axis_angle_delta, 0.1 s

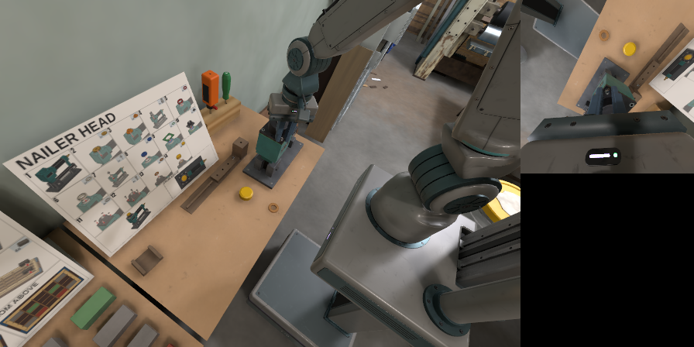R 410 -1 210, 0 0 -100, 75 66 0, 15. Base. Camera 253 453 650, 24 -56 -79, -81 -57 16

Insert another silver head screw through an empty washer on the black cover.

position: 0.0 0.0 0.8; gripper: 2.3
base: 0.0 0.0 0.0
